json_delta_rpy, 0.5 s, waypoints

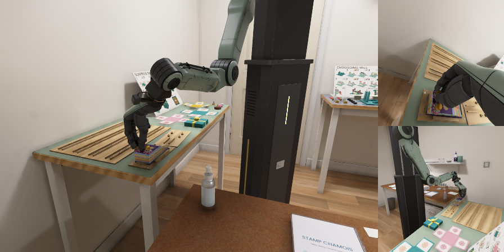R -33 544 72, 0 2 -100, 94 34 1, 4, tips 18 44 149, 31 67 150, 8 67 149, -13 52 67. Base. Camera -705 721 342, 84 -46 -30, -49 -87 -1

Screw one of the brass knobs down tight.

{"arm": {"position": {"x": -0.2, "y": 0.6, "z": 0.7}, "rotation": {"roll": -0.7, "pitch": 0.3, "yaw": -26.6}, "grip": 0.00, "thumb": {"thumb_x": 2.2, "thumb_y": 10.6, "thumb_z": -3.5}, "index": {"index_x": -1.4, "index_y": -6.6, "index_z": -2.1}, "middle": {"middle_x": -0.2, "middle_y": -4.4, "middle_z": -1.3}, "ring": {"ring_x": 0.0, "ring_y": 0.1, "ring_z": 0.0}}}
